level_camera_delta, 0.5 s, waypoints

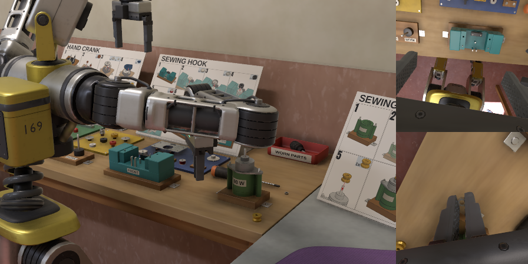R 1 543 1317, 0 100 1, -24 -1 97, 9. L -181 241 1524, 0 100 0, 75 0 -67, 110. Base. Camera 608, 0 31 95, 100 0 0

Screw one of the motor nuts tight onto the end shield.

R578451512500407499491 L501500500 B500500500
